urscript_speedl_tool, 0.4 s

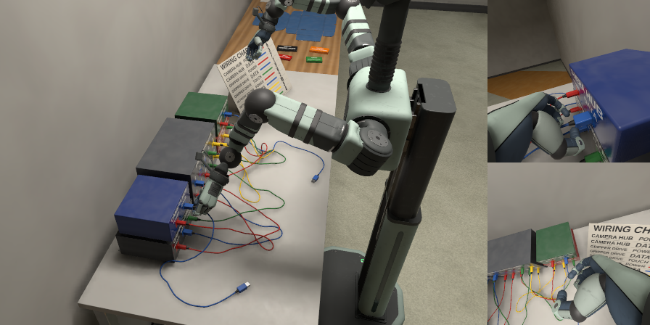R 30 711 1437, -9 53 -84, -56 68 49, 14, tips 14 20 91, 14 58 91, 6 36 62, -8 34 55. L -167 953 897, -59 81 2, 4 0 100, 13, tips 13 -22 91, 14 -58 92, 6 -37 61, -8 -35 54. Base. Camera 1867, -1 65 76, 100 1 0

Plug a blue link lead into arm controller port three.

speedl(in_tool([0.000, 0.000, 0.000, 0.00, 0.00, 0.00]), a=5) # right
rq_move(209) # right
set_thumb([0.000, 0.000, 0.000]) # right
set_index([0.000, 0.000, 0.000]) # right
set_middle([0.000, 0.000, 0.000]) # right
set_ring([0.000, 0.000, 0.000]) # right
speedl(in_tool([-0.002, -0.002, -0.012, 0.00, 0.00, 0.00]), a=5) # left
rq_move(206) # left
set_thumb([-0.001, -0.006, -0.003]) # left
set_index([0.000, 0.002, -0.001]) # left
set_middle([0.000, 0.000, 0.000]) # left
set_ring([0.000, 0.000, 0.000]) # left
set_base([0.000, 0.000, 0.000])
